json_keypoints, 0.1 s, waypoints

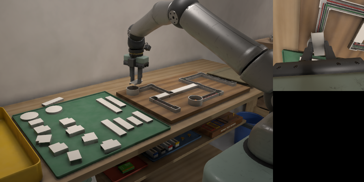R 716 -65 84, 0 0 -100, -96 -29 0, 29. Camera -166 642 477, 72 -58 -37, -63 -78 1
{"arm": {"points": [716.5, -65.8, 204.1, 739.7, -58.2, 84.1, 692.9, -72.5, 84.1]}}

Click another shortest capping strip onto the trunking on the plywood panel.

{"arm": {"points": [717.6, -108.1, 194.4, 738.0, -107.5, 74.5, 698.1, -108.9, 74.4]}}
